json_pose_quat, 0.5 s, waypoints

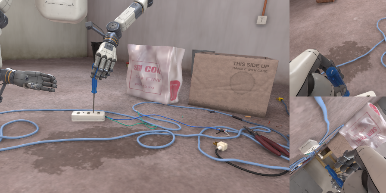R 391 -26 122, 74 67 3, -64 72 -28, 50, tips 15 14 124, 21 79 125, 4 79 125, -12 80 122, -27 82 109. L 442 162 189, 6 -36 -93, -100 -1 -6, 11, tips 15 -34 123, 20 -59 126, 4 -61 124, -13 -52 122, -28 -55 109. Camera 1246 157 329, -93 25 -26, 24 97 7
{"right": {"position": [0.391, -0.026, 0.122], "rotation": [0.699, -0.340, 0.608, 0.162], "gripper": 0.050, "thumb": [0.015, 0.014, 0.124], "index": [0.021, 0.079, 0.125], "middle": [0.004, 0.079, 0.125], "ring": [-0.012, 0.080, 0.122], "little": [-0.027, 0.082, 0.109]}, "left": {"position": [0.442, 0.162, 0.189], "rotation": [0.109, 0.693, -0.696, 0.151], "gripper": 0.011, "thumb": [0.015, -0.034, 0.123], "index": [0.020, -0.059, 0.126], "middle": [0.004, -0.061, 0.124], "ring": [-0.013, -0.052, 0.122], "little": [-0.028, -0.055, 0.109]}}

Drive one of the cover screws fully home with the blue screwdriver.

{"right": {"thumb": [0.015, 0.014, 0.125], "middle": [0.004, 0.080, 0.125]}, "left": {"position": [0.441, 0.156, 0.187], "rotation": [0.166, 0.299, -0.936, 0.085], "gripper": 0.001, "thumb": [0.016, -0.062, 0.110], "index": [0.020, -0.042, 0.119], "middle": [0.005, -0.045, 0.116], "little": [-0.028, -0.056, 0.109]}}
